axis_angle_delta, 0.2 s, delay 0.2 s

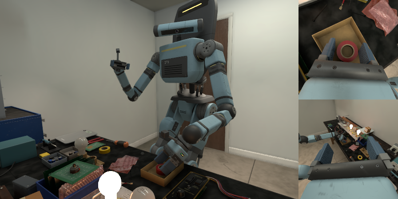R 547 -59 473, 25 97 -8, 95 -23 20, 94. L 644 478 32, 72 -27 -64, -34 -94 0, 66. Camera 1035 969 379, -56 -82 -13, -82 57 -3

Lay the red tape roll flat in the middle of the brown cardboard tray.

right position: 0.0 0.0 0.0
left position: -0.1 -1.1 2.8; rotation: 0.28 -0.57 0.78 0.7; gripper: 3.2
